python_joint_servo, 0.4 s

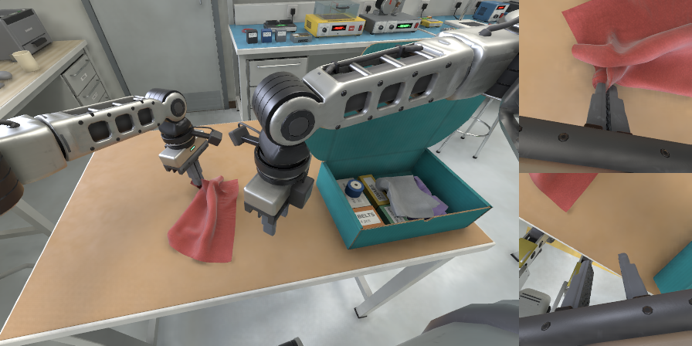R joints 99 40 -99 130 93 -83 49, 309 -113 135, -1 0 -100, 65 -76 0, 34. L joints 83 4 -100 50 98 -77 -85, 538 15 37, -7 -9 -99, -77 64 0, 2. Torso joints 390. Base. Head -17 46. Camera 117 -24 464, 67 -21 -72, -30 -96 0
right.servo_j([1.720, 0.700, -1.724, 2.274, 1.629, -1.455, 0.858])
right.gripper.move(0.034)
left.servo_j([1.451, 0.076, -1.739, 0.881, 1.713, -1.342, -1.482])
left.gripper.move(0.002)
torso.move(0.390)
base.move(0.000, 0.000, 0.000)
head.move(-0.300, 0.801)

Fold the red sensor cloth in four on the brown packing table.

right.servo_j([1.677, 0.564, -1.735, 2.194, 1.589, -1.432, 1.213])
left.servo_j([1.451, 0.076, -1.738, 0.881, 1.713, -1.342, -1.483])
left.gripper.move(0.000)
